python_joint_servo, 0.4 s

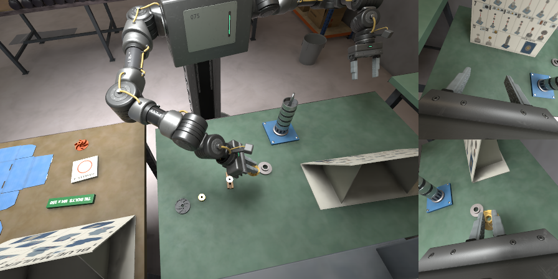R joints 81 21 -83 70 -51 11 -117, 666 -23 135, 17 68 -71, 97 -24 0, 16. L joints 138 102 -122 119 -63 -7 -84, 460 551 215, 70 -12 -71, -17 -99 0, 76. Torso joints 675. Base. Camera 961 -241 790, -57 13 -81, 29 95 -5
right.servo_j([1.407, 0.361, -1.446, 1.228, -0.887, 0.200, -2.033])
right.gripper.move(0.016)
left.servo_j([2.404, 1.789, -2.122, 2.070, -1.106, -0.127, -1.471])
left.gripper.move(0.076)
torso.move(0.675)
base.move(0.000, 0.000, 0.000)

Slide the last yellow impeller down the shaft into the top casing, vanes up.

right.servo_j([1.490, 0.276, -1.424, 1.325, -0.965, 0.256, -2.000])
right.gripper.move(0.000)
